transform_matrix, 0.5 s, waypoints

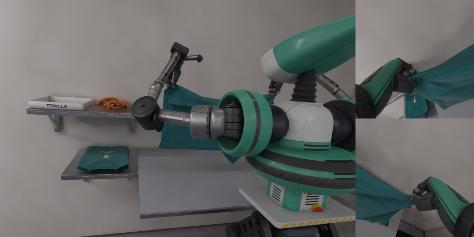R 521 -299 1330, 27 -1 -96, 96 -1 27, 0, tips 16 47 122, 20 60 126, 4 58 125, -13 53 122, -27 55 109. L 527 305 1329, 29 0 -96, -96 1 -29, 0, tips 17 -46 121, 22 -62 125, 3 -60 124, -12 -56 122, -28 -58 109. Base. Camera -477 514 1354, 95 -24 -19, -22 -97 9
right matrix: 0.008 0.963 0.270 0.521 1.000 -0.006 -0.007 -0.299 -0.005 0.270 -0.963 1.330; gripper: 0.000; thumb: 0.016 0.047 0.122; index: 0.020 0.060 0.126; middle: 0.004 0.058 0.125; ring: -0.013 0.053 0.122; little: -0.027 0.055 0.109
left matrix: -0.009 -0.956 0.293 0.527 -1.000 0.009 -0.003 0.305 0.000 -0.293 -0.956 1.329; gripper: 0.000; thumb: 0.017 -0.046 0.121; index: 0.022 -0.062 0.125; middle: 0.003 -0.060 0.124; ring: -0.012 -0.056 0.122; little: -0.028 -0.058 0.109
base: 0.000 0.000 0.000

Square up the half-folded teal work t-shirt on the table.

right matrix: 0.009 0.962 0.271 0.522 1.000 -0.007 -0.008 -0.298 -0.006 0.272 -0.962 1.350; thumb: 0.019 0.071 0.108; index: 0.020 0.041 0.118; middle: 0.004 0.050 0.122; ring: -0.013 0.054 0.122; little: -0.027 0.056 0.109
left matrix: -0.010 -0.959 0.284 0.528 -1.000 0.009 -0.003 0.304 0.000 -0.284 -0.959 1.347; thumb: 0.019 -0.069 0.109; index: 0.020 -0.045 0.119; middle: 0.004 -0.054 0.122; ring: -0.012 -0.057 0.122
